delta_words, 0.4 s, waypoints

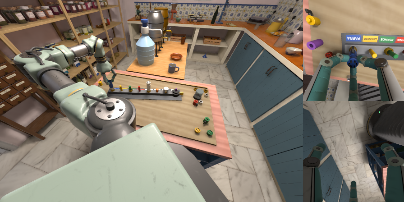R 512 303 -232, 0 100 0, -48 0 87, 142, tips 0 -82 147, 71 41 147, -71 41 147. L -300 442 588, 0 100 0, 87 0 49, 22, tips 0 17 145, 17 -10 145, -17 -11 146. Base. Head 61 48. Camera 571, 0 74 67, 100 0 0

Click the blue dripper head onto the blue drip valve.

R near 1 tipaway 0 L left 1 up 5 near 1 tipaway 0 close 12t500501500i500499500m499500500 B500500500
